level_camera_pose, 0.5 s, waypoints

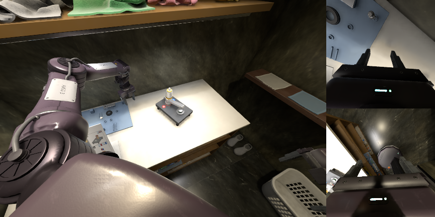R 408 388 42, 0 100 0, 3 0 -100, 110. L -254 601 578, 0 100 -1, 66 0 75, 60. Base. Camera 683, 0 77 64, 100 0 0
R602597261500600500503500400110 L437650395500600499566500575060 B500500500

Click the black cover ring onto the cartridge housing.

L394657378500600500563500578060
